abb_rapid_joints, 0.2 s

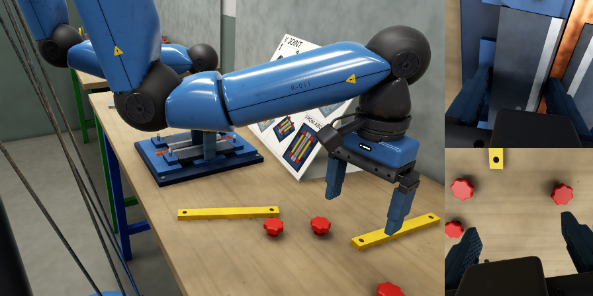R joints 42 7 101 0 -108 -42, 374 -483 981, 0 0 -100, 0 -100 0, 94. L joints -40 6 86 0 -92 -150, 382 -33 889, 0 0 -100, 17 98 0, 67. Torso joints 832. Base. Camera -58 -713 1303, 53 72 -45, 81 -59 1
T_ROB_R: MoveAbsJ [42.3,7.4,100.7,0.0,-108.1,-42.2], vmax, fine, tool0;
T_ROB_R: g_MoveTo 94.0;
T_ROB_L: MoveAbsJ [-39.5,5.7,86.3,0.0,-92.0,-150.4], vmax, fine, tool0;
T_ROB_L: g_MoveTo 66.7;
Set_torso [831.9];
Set_base [0.0,0.0,0.0];

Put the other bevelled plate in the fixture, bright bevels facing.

T_ROB_R: MoveAbsJ [42.3,7.4,100.8,0.0,-108.2,-42.2], vmax, fine, tool0;
T_ROB_L: MoveAbsJ [-39.6,5.6,86.3,0.0,-92.0,-150.4], vmax, fine, tool0;
T_ROB_L: g_MoveTo 72.7;
